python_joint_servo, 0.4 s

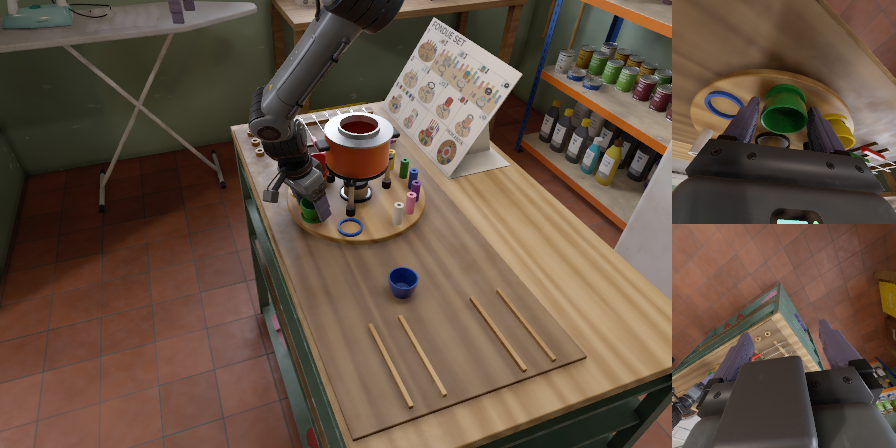R joints 25 -6 -14 79 1 -105 15, 554 -106 318, 0 0 -100, 0 -100 0, 94. L joints 9 57 -64 80 -46 -12 -42, 179 372 54, -22 -21 -95, 71 -71 0, 66. Torso joints 772. Base. Camera 95 1215 735, 3 -76 -65, -100 -4 0
right.servo_j([0.438, -0.113, -0.246, 1.380, 0.017, -1.832, 0.254])
right.gripper.move(0.094)
left.servo_j([0.155, 0.996, -1.125, 1.401, -0.803, -0.207, -0.724])
left.gripper.move(0.066)
torso.move(0.772)
base.move(0.000, 0.000, 0.000)

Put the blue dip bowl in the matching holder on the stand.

left.servo_j([0.158, 1.077, -1.101, 1.510, -0.844, -0.209, -0.678])
